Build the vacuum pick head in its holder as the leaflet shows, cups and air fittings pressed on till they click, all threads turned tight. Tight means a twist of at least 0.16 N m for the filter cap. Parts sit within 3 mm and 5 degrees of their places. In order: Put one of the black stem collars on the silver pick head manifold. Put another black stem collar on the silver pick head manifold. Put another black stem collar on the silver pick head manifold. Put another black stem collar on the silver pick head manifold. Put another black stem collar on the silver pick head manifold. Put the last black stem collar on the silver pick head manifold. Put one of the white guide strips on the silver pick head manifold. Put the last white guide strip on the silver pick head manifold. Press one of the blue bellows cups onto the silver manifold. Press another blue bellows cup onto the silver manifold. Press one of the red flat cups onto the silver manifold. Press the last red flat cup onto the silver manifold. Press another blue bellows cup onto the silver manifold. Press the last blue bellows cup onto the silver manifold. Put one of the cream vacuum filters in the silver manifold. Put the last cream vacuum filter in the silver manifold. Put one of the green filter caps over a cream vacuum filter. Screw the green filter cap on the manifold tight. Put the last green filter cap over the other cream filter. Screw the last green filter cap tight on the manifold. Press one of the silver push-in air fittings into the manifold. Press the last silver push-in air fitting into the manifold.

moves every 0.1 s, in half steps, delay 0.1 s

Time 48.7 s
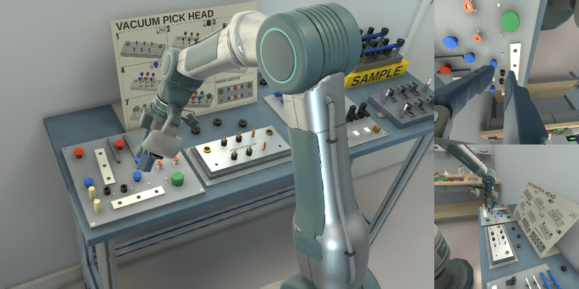C542 R479689427469592478516482403025e542572377

R455518478498498518500
R472516485499498513500
R487516492
R495514496
R499506498
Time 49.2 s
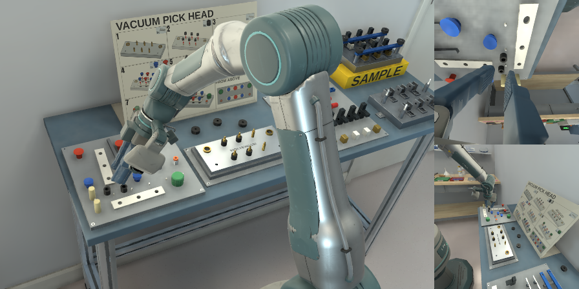C542 R467694422458587475521483404025e537575380

R502502499
hold
hold
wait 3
R504498499
hold
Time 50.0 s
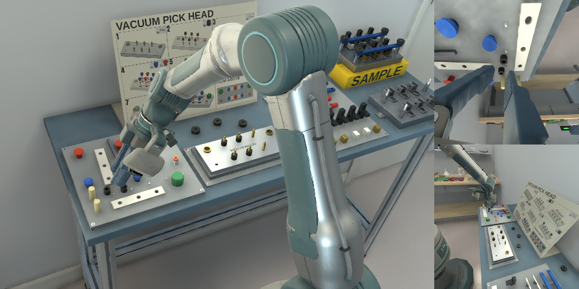C542 R467695422458587475521483404025e537575380

hold
hold
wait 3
R502508499
R503520500
R503526500498500501500
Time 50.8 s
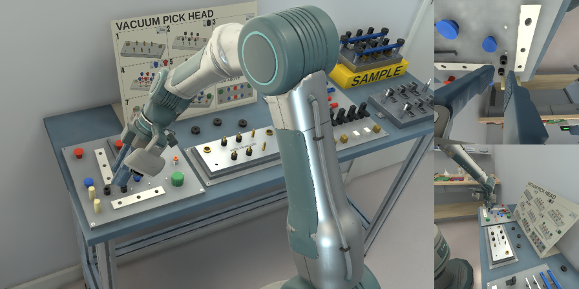C542 R468697422458587475521483404025e536576381

R502524499
R502518499
R502514499
R502510499
R502504499
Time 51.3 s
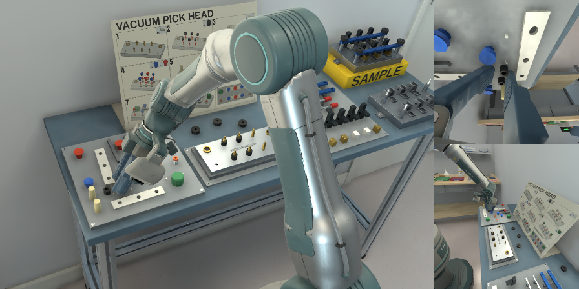C542 R468703422457587474521482404025e534578384

R502500499
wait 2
R502500499500502500490
R502500499500502500490
R502500499500500500486
hold
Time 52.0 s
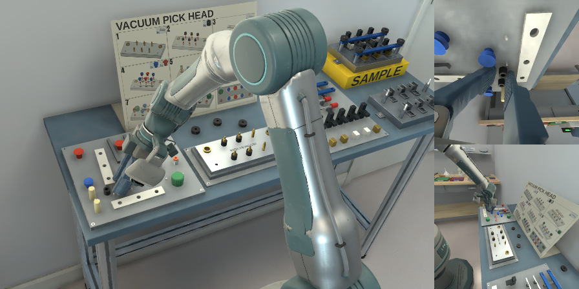C542 R468703422457587475520482404015e534578384

hold
hold
R502494499
R502482499
R508464504500504500500
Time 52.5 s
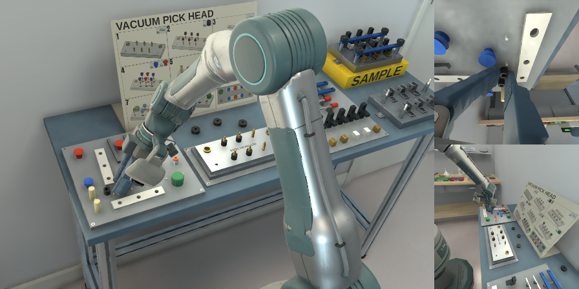C542 R468703422457587475521482404014e534578384

R521452512500512500500
R541450527500522500500
R563454544500532500500
R576462556500536500500
R582470560500538500500
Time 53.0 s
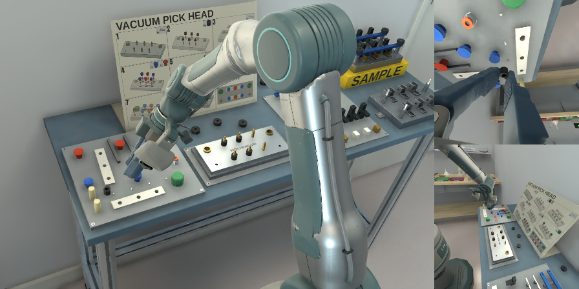C542 R478691430453587484501482402014e546571378

R584478560499538498500
R584482560499538498500
R583484562499538498500
R584486560500538500500
R585490562500538500500
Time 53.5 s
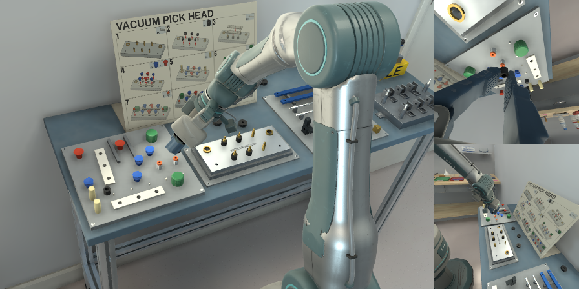C542 R501686447449586500467480408014e557569377

R585492562499538498500
R585492562499538498500
R585494562502538499500
R585498562502538499500
R584500560500538500500
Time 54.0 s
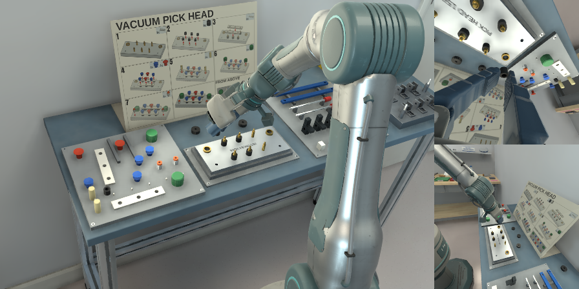C542 R522684462451586515439479423014e563569378

R582504557500538500500
R573506551502538499500
R558510540502534499500
R541512530500528500500
R525514519499518498500
